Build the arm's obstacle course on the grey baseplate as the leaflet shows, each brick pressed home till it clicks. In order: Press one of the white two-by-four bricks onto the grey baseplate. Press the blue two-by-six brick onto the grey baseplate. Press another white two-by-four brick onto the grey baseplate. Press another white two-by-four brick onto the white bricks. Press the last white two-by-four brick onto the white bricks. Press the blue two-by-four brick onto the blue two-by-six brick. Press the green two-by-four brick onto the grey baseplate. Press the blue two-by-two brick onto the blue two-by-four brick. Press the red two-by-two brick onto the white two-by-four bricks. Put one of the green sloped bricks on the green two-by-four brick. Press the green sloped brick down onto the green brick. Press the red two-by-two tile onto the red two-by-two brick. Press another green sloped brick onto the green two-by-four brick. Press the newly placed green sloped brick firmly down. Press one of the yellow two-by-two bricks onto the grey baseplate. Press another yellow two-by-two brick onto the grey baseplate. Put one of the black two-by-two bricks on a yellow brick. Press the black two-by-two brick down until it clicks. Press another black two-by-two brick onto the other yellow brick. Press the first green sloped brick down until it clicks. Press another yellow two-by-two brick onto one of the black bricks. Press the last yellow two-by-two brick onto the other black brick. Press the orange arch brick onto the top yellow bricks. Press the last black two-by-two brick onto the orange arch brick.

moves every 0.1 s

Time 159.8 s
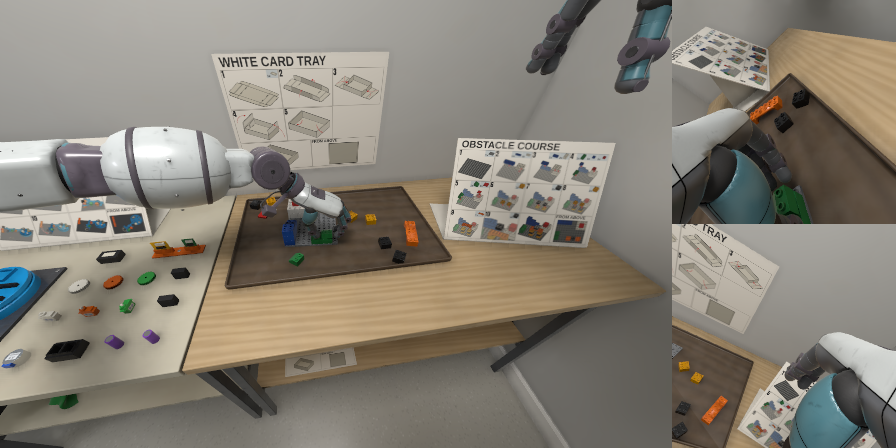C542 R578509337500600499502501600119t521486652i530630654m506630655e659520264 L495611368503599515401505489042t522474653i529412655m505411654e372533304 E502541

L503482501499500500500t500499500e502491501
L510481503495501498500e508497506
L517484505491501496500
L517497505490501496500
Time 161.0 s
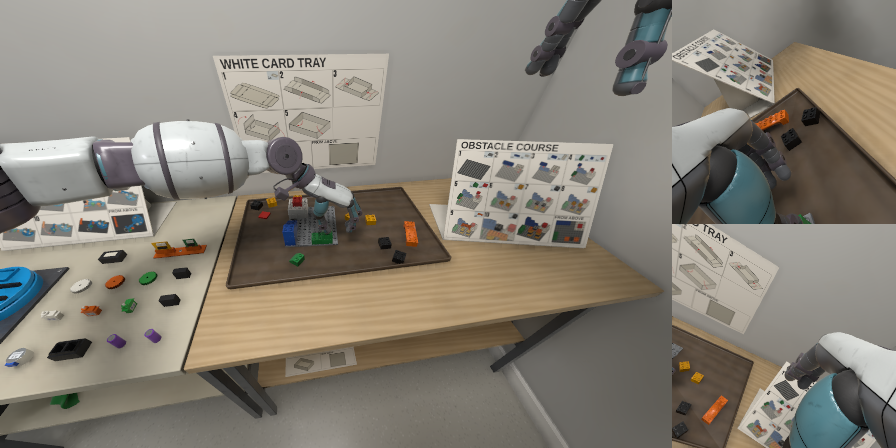C542 R578509337500600499502501600119t521486652i530630654m506630655e660521265 L503608371507600501401508489041t522472653i529410655m505410654e380536311 E502541

L499518501
L499511501t499503502
L500502501
L500493500t499504502
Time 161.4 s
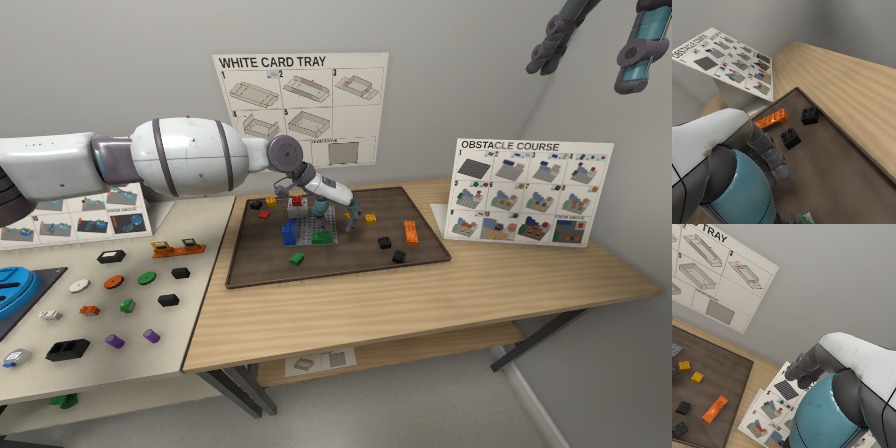C542 R578509337500600499502501600119t521486652i530630654m506630655e659521265 L503607370506600501401506490041t521472654i529410655m505410654e380535310 E502541

L500487500t499504501
L499489500t500501500
Lt500499499
L500499500
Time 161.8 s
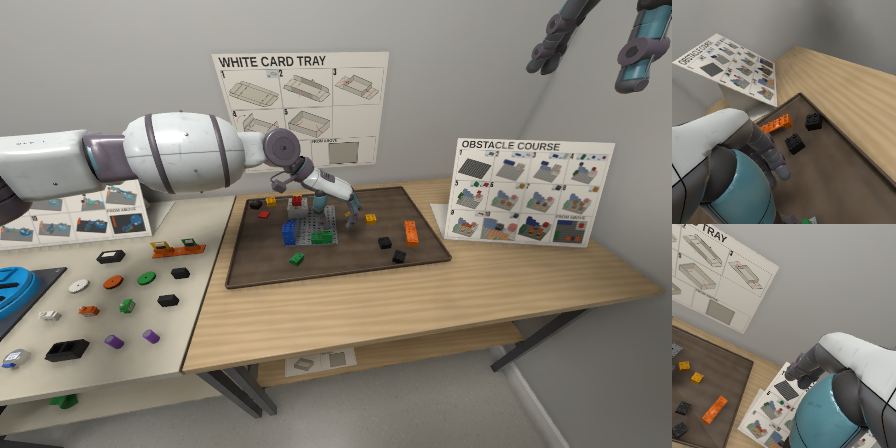C542 R578509337500600499502501600119t521486652i530630654m506630655e659520265 L503604370508600501401508490044t521475654i529410655m505410654e379535309 E502541

hold
Lt500499499
hold
L500500499t500501500i500498500m500501500
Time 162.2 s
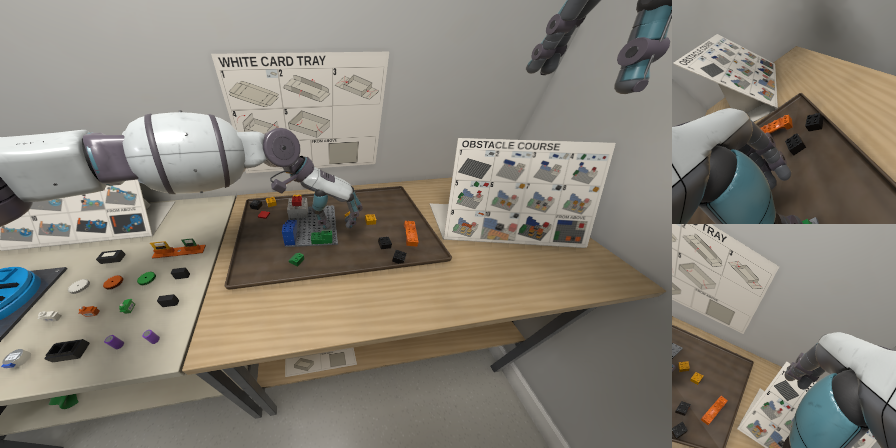C542 R578509337500600499502501600119t521486652i530630654m506630655e659520264 L503603370508600501401508490042t521473653i529410655m505410654e378534309 E502541

Lt500510502i499489502m501510496
Lt500522502i496479502m501527475
Lt500533499i493468499m502533451
Lt501526498i494472496m503522452
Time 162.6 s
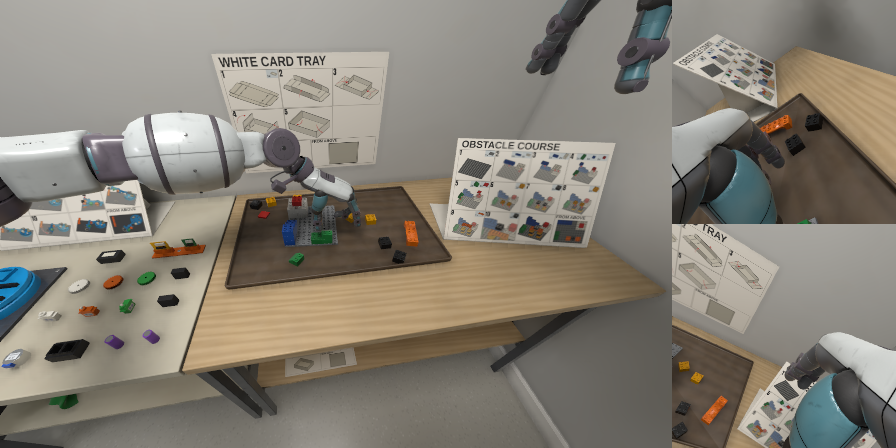C542 R578509337500600499502501600119t521486652i530630654m506630655e659520264 L503603370508600501401508490062t521495655i525387657m507439626e378535309 E502541

Lt500519497
Lm500500486
Lt500504499m500500494
Lm500499496
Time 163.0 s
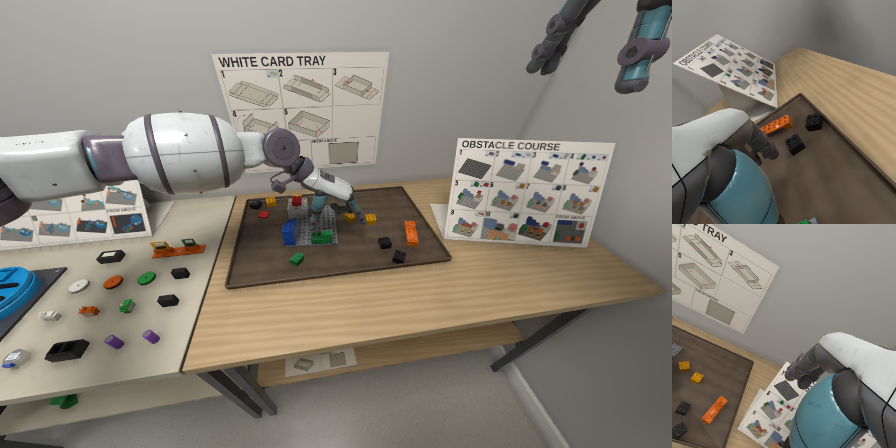C542 R578509337500600499502501600119t521486652i530630654m506630655e659520264 L503603370508600501401508490085t521514652i522370653m508446594e378535309 E502541

L500496501500499500500t500497501i499503501e499494499
L499487501500498500500t500493502i499507502m500500499e498489498
L495482502500493500500t500490501i500510501e493484494
L488484505500486500500t500489501i500510501e487480489
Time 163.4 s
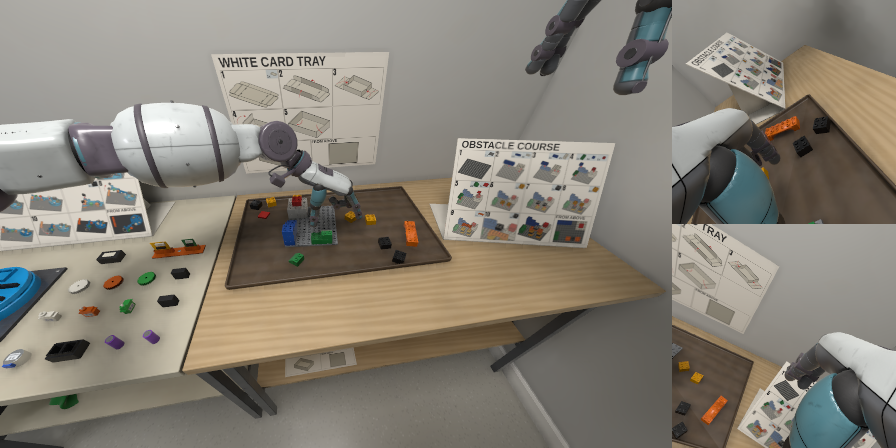C542 R578509337500600499502501600119t521486652i530630654m506630655e659520264 L501598371508600501402508482071t521505654i521380655m508446593e377531308 E502541

L482488508500479500500t500490500i500509500
L479493509500475501500t500491500i500509500
L479497510500474501500t500491500i500510500
L479499510500473501500t500491499i500511496
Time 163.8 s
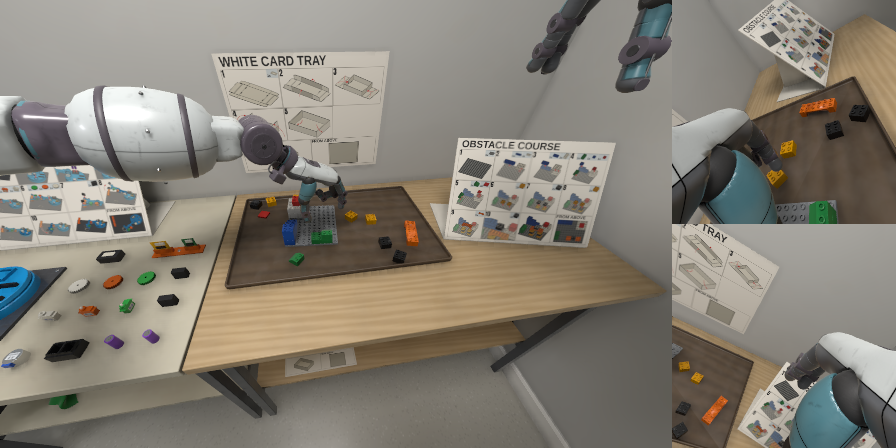C542 R578509337500600499502501600119t521486652i530630654m506630655e659520265 L492595375506600504415507448053t521493654i521393655m508446593e372520302 E502541

L479500510500473501500t500491495i501511490e495480491
L479500510500473501500t501491490i502510486e495484492
L479500511500473501500t502491485i503508485e495492494
L478501511500473501500t502493487i501503492e496498496
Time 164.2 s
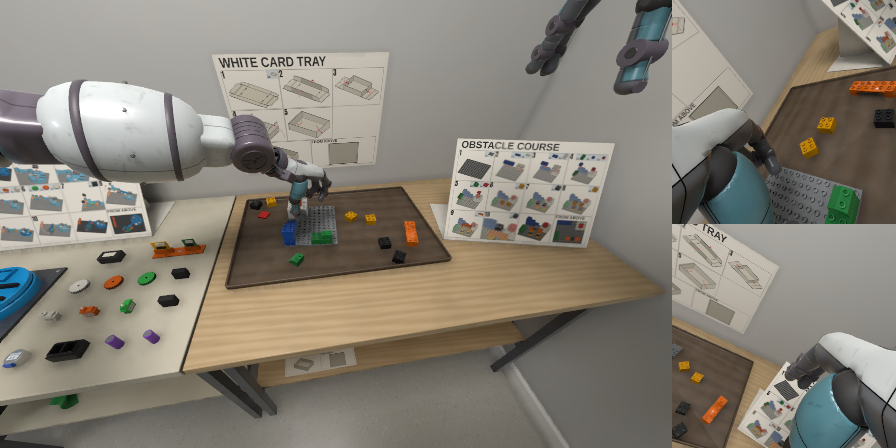C542 R578509337500600499502501600119t521486652i530630654m506630655e659521265 L483596379504600504442506419033t523480641i524407637m508446593e369515299 E502541

L478501511500473501500t501495490i501503496e498499498
L479500511500473501500t500497497i500499500
L479500511500473501500t500497500i500503499m500500499
L479501510499473502500t500500499i500500499m500500501
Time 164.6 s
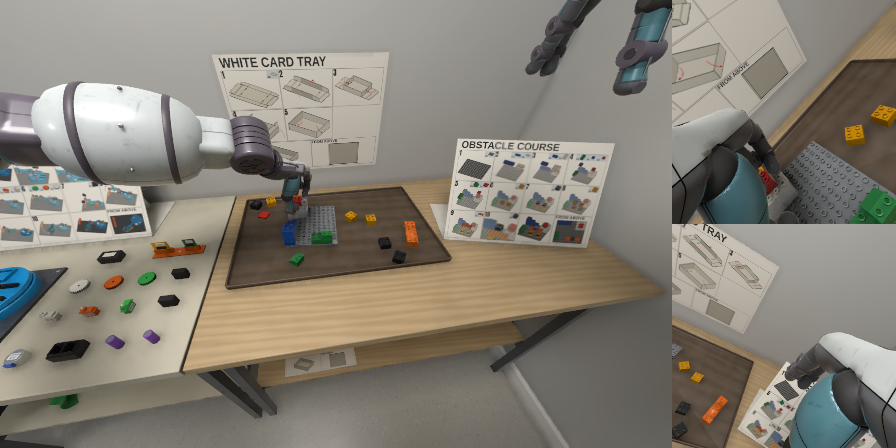C542 R578509337500600499502501600119t521486652i530630654m506630655e659521264 L475596383503600505473505404029t524476635i524408636m508446592e368515298 E502541

L479501511499473502500t500498498i500502499e509497507
L479500511499473501500t501497497i501504498m500500499e511495508
L479500511499473501500t500501499i500501500m500500499e512496509
L478500511499473501500t500500499e512496509
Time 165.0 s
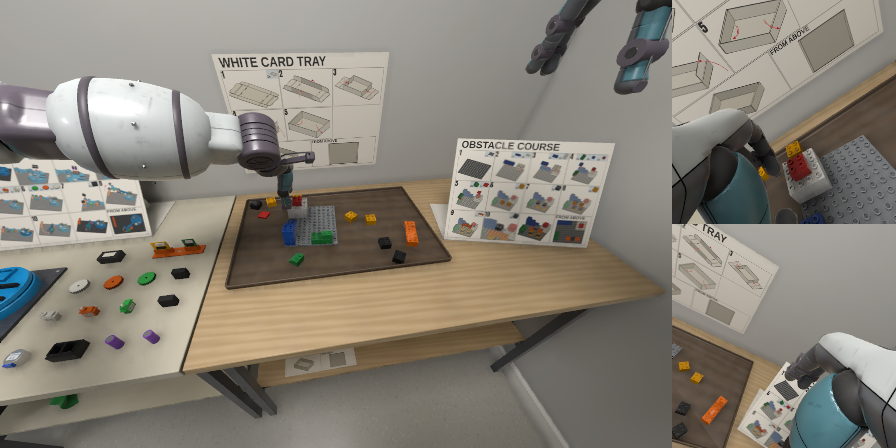C542 R578509337500600499502501600119t521486652i530630654m506630655e659520264 L465596389501600504517503402026t524474633i525411635m508446592e371514300 E502541

L478501510499473502500t500500501m500500501
L479501510499473502500t500499500
L479501511499472501500
L479501511499472501500e516499512
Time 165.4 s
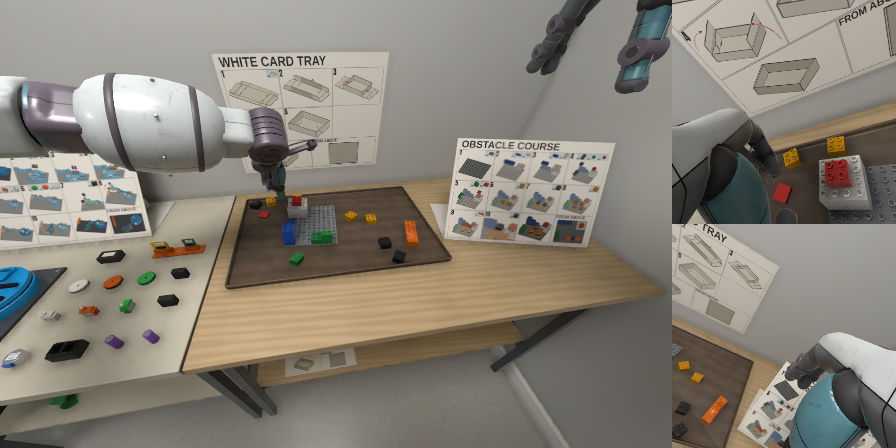C542 R578509337500600499502501600119t521486652i530630654m506630655e659520264 L455595393500600503555502417025t524473633i525410635m508446593e376514304 E502541

L478500511499473501500e517498512
L479500511499473501500e515501511
L479502510498473500500e515502511
L479504510498473500500
